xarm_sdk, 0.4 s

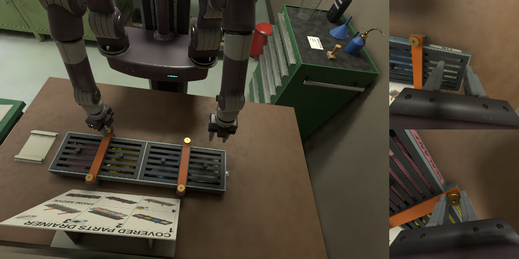R 358 -181 71, 1 0 -100, -96 28 -1, 27. L 383 278 156, 0 0 -100, 0 100 0, 42. Base. Camera 770 166 812, -53 3 -85, -8 99 8
right.set_servo_cartesian([357.8, -181.4, 71.3, -179.6, 0.1, -106.2])
right.set_gripper_position(244)
left.set_servo_cartesian([382.9, 278.5, 155.6, -180.0, 0.0, -180.0])
left.set_gripper_position(382)
base.move(0.0, 0.0, 0.0)

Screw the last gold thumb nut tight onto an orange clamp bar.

right.set_servo_cartesian([357.8, -181.1, 71.6, -180.0, 0.4, -154.8])
right.set_gripper_position(155)
left.set_servo_cartesian([383.0, 278.4, 155.6, -180.0, 0.0, -180.0])
